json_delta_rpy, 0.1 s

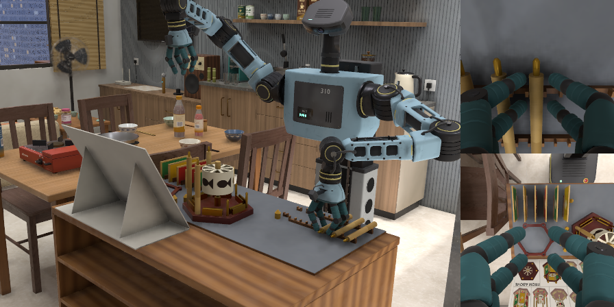R 405 -355 419, -17 0 -98, 0 100 0, 24, tips 19 -20 131, 19 20 131, -19 20 131, -19 -20 131. L 410 248 28, 0 0 -100, -1 -100 0, 24, tips 19 20 131, 19 -20 131, -19 -20 131, -19 20 131. Base. Camera 1582 962 590, -71 -66 -25, -68 73 2

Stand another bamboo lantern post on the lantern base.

{"left": {"position": {"x": -1.4, "y": -0.4, "z": 0.4}, "grip": 0.13}}
